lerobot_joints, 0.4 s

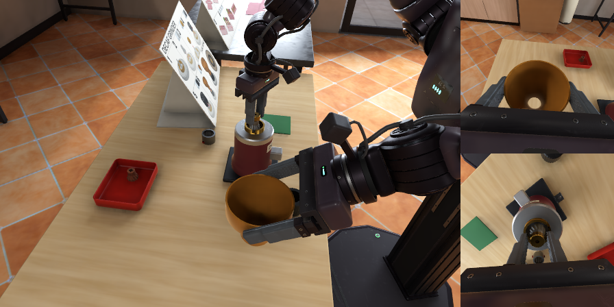R joints 133 18 -135 93 -59 39 -153, 525 -131 178, 0 -1 -100, 74 67 0, 31. L joints 121 70 -108 117 -46 -14 -62, 604 229 284, 79 -25 -56, -29 -96 0, 94. Torso joints 661. Base. Camera 693 513 641, -12 -74 -67, -99 15 2
{"right_j1.pos": 133.1, "right_j2.pos": 18.3, "right_j3.pos": -134.7, "right_j4.pos": 93.4, "right_j5.pos": -59.5, "right_j6.pos": 38.5, "right_j7.pos": -153.0, "right_grip.pos": 29, "left_j1.pos": 121.4, "left_j2.pos": 70.4, "left_j3.pos": -108.4, "left_j4.pos": 117.5, "left_j5.pos": -46.0, "left_j6.pos": -13.8, "left_j7.pos": -62.3, "left_grip.pos": 86, "t1.pos": 661.1, "forward.pos": 0.0, "left.pos": 0.0, "turn_left.pos": 0.0}

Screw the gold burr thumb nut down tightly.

{"right_j1.pos": 130.3, "right_j2.pos": 20.5, "right_j3.pos": -130.2, "right_j4.pos": 92.7, "right_j5.pos": -64.6, "right_j6.pos": 36.0, "right_j7.pos": -130.3, "right_grip.pos": 0, "left_j1.pos": 121.4, "left_j2.pos": 70.5, "left_j3.pos": -108.4, "left_j4.pos": 117.6, "left_j5.pos": -46.1, "left_j6.pos": -13.8, "left_j7.pos": -62.2, "left_grip.pos": 80, "t1.pos": 661.1, "forward.pos": 0.1, "left.pos": 0.0, "turn_left.pos": 0.0}
